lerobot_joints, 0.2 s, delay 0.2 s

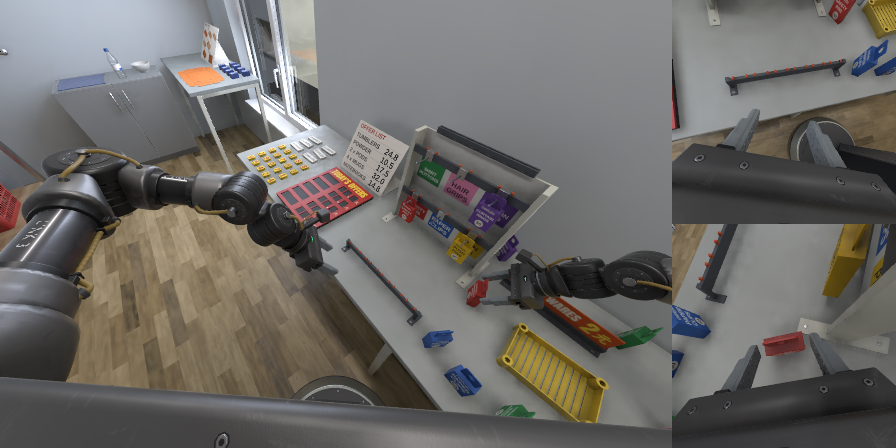R joints 87 75 -124 103 -27 14 -130, 436 -414 78, 23 53 -82, 92 -40 0, 69. L joints 85 31 -101 121 -45 -18 -84, 452 40 171, 15 -55 -82, -97 -26 0, 66. Torso joints 779. Base. Camera 128 4 692, 65 4 -76, 6 -100 0
{"right_j1.pos": 86.6, "right_j2.pos": 75.2, "right_j3.pos": -124.2, "right_j4.pos": 103.3, "right_j5.pos": -27.1, "right_j6.pos": 14.2, "right_j7.pos": -129.9, "right_grip.pos": 63, "left_j1.pos": 84.7, "left_j2.pos": 31.0, "left_j3.pos": -100.9, "left_j4.pos": 121.3, "left_j5.pos": -45.1, "left_j6.pos": -17.8, "left_j7.pos": -84.2, "left_grip.pos": 60, "t1.pos": 778.8, "forward.pos": 0.0, "left.pos": 0.0, "turn_left.pos": 0.0}

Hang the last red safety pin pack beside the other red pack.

{"right_j1.pos": 80.0, "right_j2.pos": 73.6, "right_j3.pos": -120.6, "right_j4.pos": 101.3, "right_j5.pos": -24.7, "right_j6.pos": 13.3, "right_j7.pos": -130.5, "right_grip.pos": 47, "left_j1.pos": 84.6, "left_j2.pos": 31.0, "left_j3.pos": -100.9, "left_j4.pos": 121.2, "left_j5.pos": -45.1, "left_j6.pos": -17.7, "left_j7.pos": -84.3, "left_grip.pos": 60, "t1.pos": 779.3, "forward.pos": 0.3, "left.pos": 0.0, "turn_left.pos": 0.0}
